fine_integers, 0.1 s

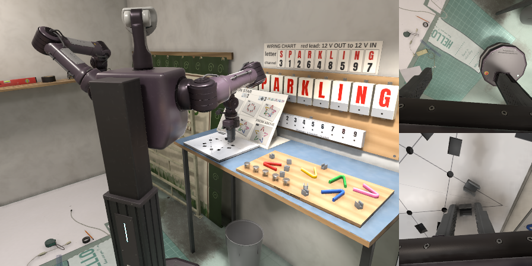R 565 -174 28, 0 0 -100, 98 -22 0, 29. L 327 463 271, 0 0 -100, 0 -100 0, 110. Base. Camera -777 -601 571, 86 40 -33, 40 -91 -5
56531,-17401,2794,-24494,-19656,31,2912,32735,46261,27087,31411,-5,-36,11000,0,0,0

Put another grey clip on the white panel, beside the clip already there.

56561,-17396,2801,-24500,-19662,24,3411,32739,46257,27097,31420,-5,-55,11000,-7,-9,-1
